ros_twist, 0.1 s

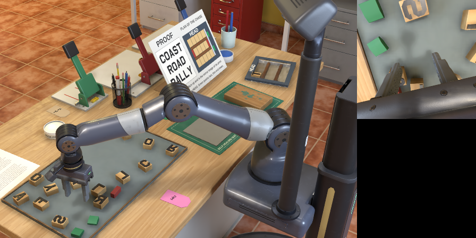R 514 480 71, 0 0 -100, 97 23 0, 55. Base. Camera -412 1291 1189, 45 -68 -57, -83 -55 0

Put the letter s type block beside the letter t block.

twist: {linear: {x: 0.000, y: 0.000, z: 0.000}, angular: {x: 0.00, y: 0.00, z: 0.00}}
gripper: {position: 0.055}
cmd_vel: {linear: {x: -0.003, y: 0.226}, angular: {z: 0.01}}
